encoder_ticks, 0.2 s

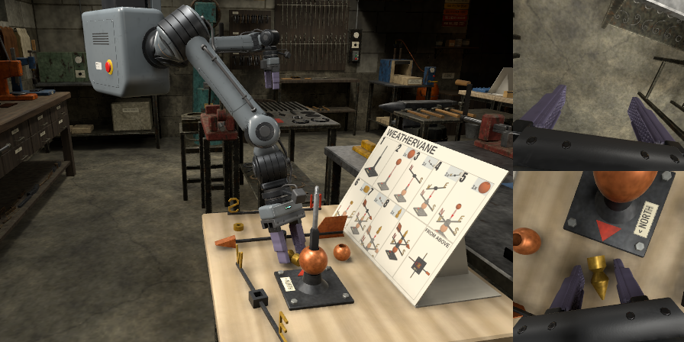R joints 70 121 -127 85 -24 -5 -31, -19 -819 21, -1 -39 -92, -100 1 0, 46. L joints 85 -19 11 14 -57 -102 -131, 662 -28 295, 3 -7 -100, -42 -91 5, 94. Torso joints 482. Base. Camera -629 -1384 480, 63 71 -30, 75 -66 1
2843,3429,600,3011,1774,1992,1691,46,3018,1834,2178,2202,1398,893,560,94,482,0,0,2048

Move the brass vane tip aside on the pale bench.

2851,3426,593,3008,1774,1989,1691,46,3017,1834,2178,2203,1397,893,560,94,483,0,0,2048
